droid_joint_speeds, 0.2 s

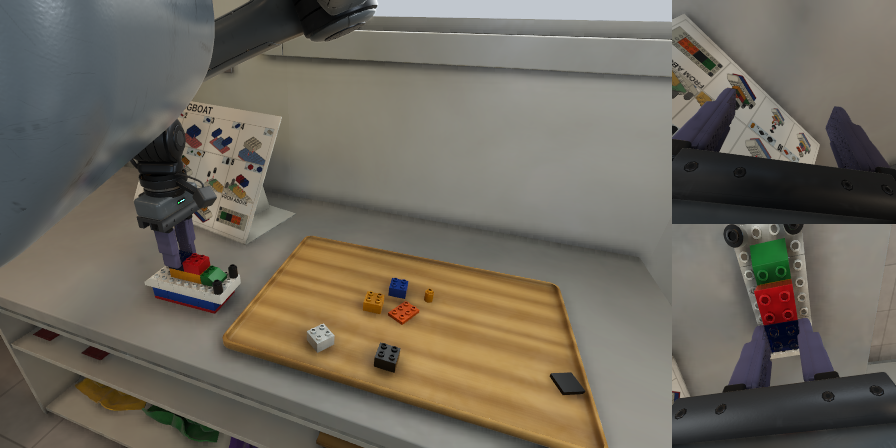R joints 82 5 -112 88 -67 -7 107, 417 11 87, 0 0 -100, -91 41 0, 30. L joints 43 -10 -3 66 -16 -111 24, 632 113 209, 0 0 -100, 0 100 0, 94. Torso joints 682. Base. Camera -158 -197 451, 87 -10 -47, -11 -99 2

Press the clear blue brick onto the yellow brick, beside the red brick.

[0.05, 0.00, 0.05, 0.02, -0.04, 0.03, 0.01, 0.51, 0.01, 0.00, 0.00, -0.02, 0.00, 0.01, 0.00, 0.00, 0.000, 0.000, 0.000, 0.00]
